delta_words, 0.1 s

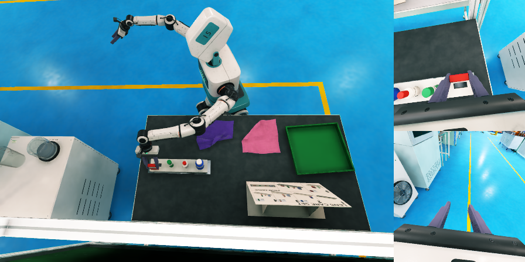R -780 1190 1378, -79 61 1, 2 0 100, 55. L -376 1253 328, -1 91 -41, -100 0 4, 52. Base. Camera 1375, -7 91 41, 100 8 0

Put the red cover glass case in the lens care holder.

R right 0 L right 1 away 2 close 3
